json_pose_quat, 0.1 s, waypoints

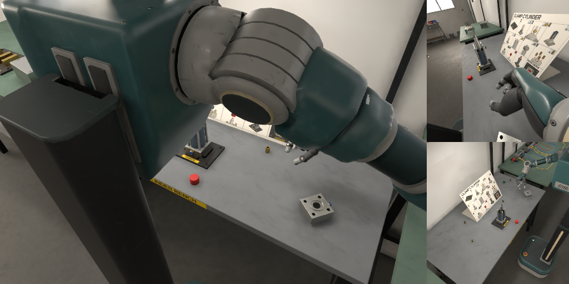R 389 -131 165, -54 46 -70, 64 76 0, 19, tips 15 23 124, 15 71 125, 6 43 74, -10 40 66, -21 39 60. Base. Camera -219 -287 771, 61 42 -67, 53 -85 -6
{"arm": {"position": [0.389, -0.131, 0.165], "rotation": [0.361, -0.316, -0.867, -0.134], "gripper": 0.019, "thumb": [0.015, 0.023, 0.124], "index": [0.015, 0.071, 0.125], "middle": [0.006, 0.043, 0.074], "ring": [-0.010, 0.040, 0.066], "little": [-0.021, 0.039, 0.060]}, "base": [0.000, 0.000, 0.000]}

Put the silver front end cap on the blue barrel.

{"arm": {"position": [0.382, -0.203, 0.125], "rotation": [0.380, -0.304, -0.863, -0.134], "middle": [0.006, 0.044, 0.074], "little": [-0.021, 0.039, 0.059]}}
